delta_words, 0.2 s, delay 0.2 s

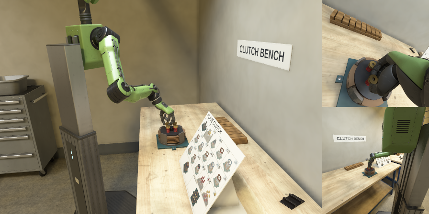R 11 534 1288, -7 100 4, 93 8 -35, 21, tips 16 29 124, 25 66 125, 7 63 124, -10 43 56. Base. Camera 646, -2 32 95, 100 5 0

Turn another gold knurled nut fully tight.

R right 1 down 1 away 3 ccw 4 close 1t500501499i502503500m500500500r500499500 B500500500
